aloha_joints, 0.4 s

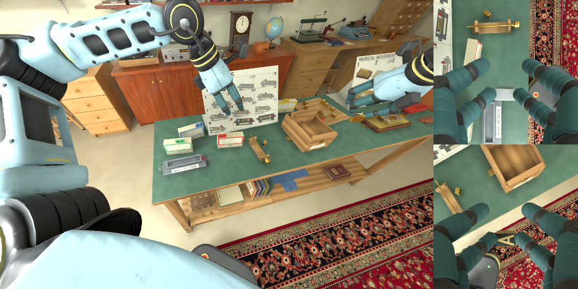R joints 121 43 -102 89 -84 77 -55, 595 -189 332, 46 9 -88, 19 -98 0, 32, tips 19 -24 131, 19 24 131, -19 18 131, -19 -17 131. L joints 127 58 -102 113 -67 72 -85, 470 143 326, 30 -36 -88, -77 -63 0, 32, tips 19 24 131, 19 -24 131, -19 -19 131, -19 16 130. Torso joints 666. Base. Head 24 49. Camera 125 32 567, 59 27 -76, 41 -91 0
[2.211, 1.006, -1.782, 1.965, -1.169, 1.260, -1.490, 0.29, 0.019, 0.024, 0.131, 0.019, -0.024, 0.131, -0.019, -0.019, 0.131, -0.019, 0.016, 0.130, 2.106, 0.747, -1.777, 1.548, -1.467, 1.336, -0.961, 0.29, 0.019, -0.024, 0.131, 0.019, 0.024, 0.131, -0.019, 0.018, 0.131, -0.019, -0.017, 0.131, 0.666, 0.000, 0.000, 0.000, 0.428, 0.857]

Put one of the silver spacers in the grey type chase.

[2.122, 1.389, -1.855, 2.205, -1.307, 1.233, -1.640, 0.29, 0.019, 0.024, 0.131, 0.019, -0.024, 0.131, -0.019, -0.004, 0.126, -0.019, 0.003, 0.125, 2.107, 0.747, -1.777, 1.549, -1.467, 1.336, -0.961, 0.29, 0.019, -0.025, 0.131, 0.019, 0.024, 0.130, -0.019, 0.003, 0.126, -0.019, -0.003, 0.126, 0.666, 0.000, 0.000, 0.000, 0.426, 0.857]
